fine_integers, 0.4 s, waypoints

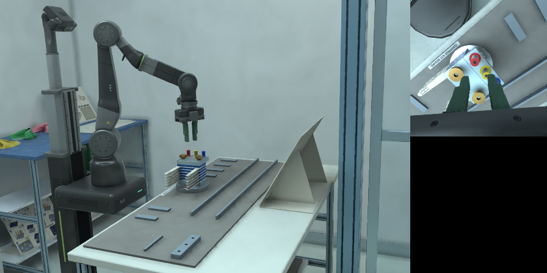R 404 106 204, 0 0 -100, 56 83 0, 26. Base. Camera 1189 -1470 585, -41 89 -21, 91 41 -4
40358,10584,20412,9193,29992,9,2590,0,0,0

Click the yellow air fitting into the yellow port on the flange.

33363,8450,24313,9197,30008,-24,8465,11,-9,4
